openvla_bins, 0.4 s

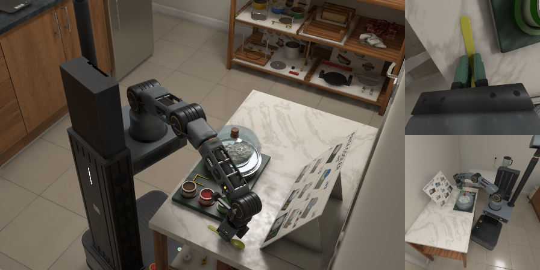R 77 323 1474, -27 60 75, 62 -48 62, 9. Base. Camera 1222, 2 -76 -65

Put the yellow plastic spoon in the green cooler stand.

127 97 109 128 137 138 0 128 128 128
